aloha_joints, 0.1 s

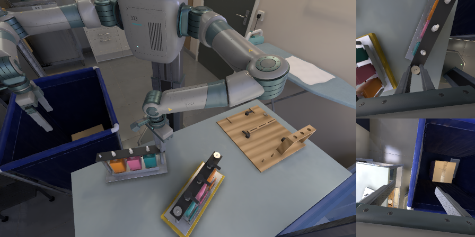R joints 85 57 -93 109 -95 84 -83, 565 -341 229, 0 0 -100, -70 -71 0, 128. L joints 90 42 -109 118 80 -73 48, 514 194 171, 0 0 -100, -50 -86 0, 25. Torso joints 853. Base. Camera 865 381 789, -64 -20 -74, -30 95 1
[1.562, 0.727, -1.904, 2.060, 1.397, -1.274, 0.834, 0.20, 1.486, 1.001, -1.617, 1.899, -1.655, 1.474, -1.457, 1.00, 0.853, 0.000, 0.000, 0.000]

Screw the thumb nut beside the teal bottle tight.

[1.580, 0.718, -1.940, 2.057, 1.399, -1.247, 0.211, 0.16, 1.480, 1.001, -1.620, 1.898, -1.661, 1.468, -1.457, 1.00, 0.858, 0.000, 0.000, 0.000]
